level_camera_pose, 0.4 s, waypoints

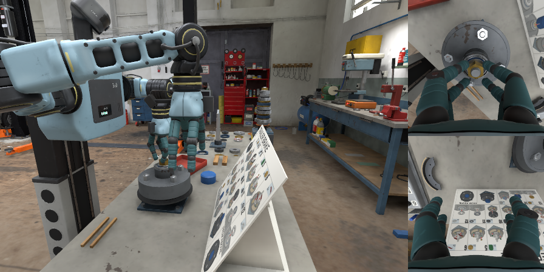R -34 156 451, 0 100 0, 15 0 99, 112, tips 19 -66 131, 19 66 131, -19 66 131, -19 -66 131. L -139 251 700, 0 100 0, 74 0 -68, 22, tips 18 19 131, 19 -19 131, -19 -19 131, -19 19 131. Base. Camera 1258, 0 25 97, 100 1 0
R492539363500600500515500599112t500500500i500500500m500500500r500500500 L465563425500600500574500432022t500500500i500500500m500500500r500500500 B500500500

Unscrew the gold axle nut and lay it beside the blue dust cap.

L465566425500600500578500437008t500492500i500506500m500506500r500492500
